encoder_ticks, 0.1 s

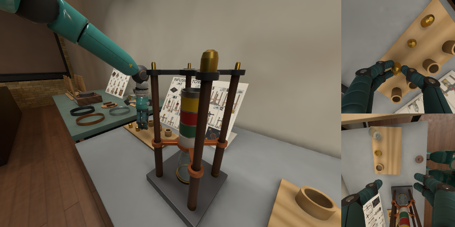R joints 104 55 -73 110 -74 92 80, 399 -99 1065, 1 -1 -100, -100 4 -1, 68, tips 0 -43 145, 12 42 147, -12 42 146. L joints 81 79 -106 80 -74 53 50, 448 489 805, 0 1 -100, 78 62 0, 13, tips 0 14 145, 12 -17 146, -12 -15 146. Torso joints 482. Base. Head 43 23. Camera 176 64 1074, 67 63 -39, 68 -73 0
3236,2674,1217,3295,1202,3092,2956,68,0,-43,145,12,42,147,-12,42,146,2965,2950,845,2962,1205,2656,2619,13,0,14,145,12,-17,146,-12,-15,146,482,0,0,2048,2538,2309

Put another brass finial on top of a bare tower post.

3235,2674,1216,3295,1202,3092,2956,68,0,-44,145,12,42,147,-12,42,147,3034,2978,859,3023,1188,2725,2674,0,0,8,143,12,-11,145,-12,-9,144,483,0,0,2048,2538,2309
